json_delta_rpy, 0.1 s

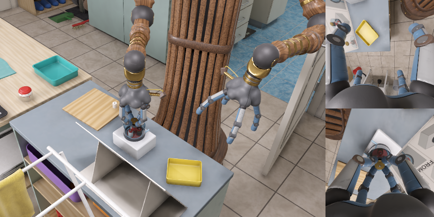R 641 -117 151, 0 0 -100, 83 -55 0, 23, tips 0 -21 180, 21 0 178, 0 22 179, -23 -1 179. L 633 247 264, 9 -25 -96, -97 -23 -3, 195, tips 0 110 179, 110 0 179, 0 -110 179, -110 0 179. Camera 1584 241 1069, -74 -19 -64, -29 95 5

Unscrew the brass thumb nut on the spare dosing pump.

{"right": {"position": {"x": 0.3, "y": 0.5, "z": 0.0}, "rotation": {"roll": 0.0, "pitch": 0.1, "yaw": 10.7}, "grip": 0.04}}
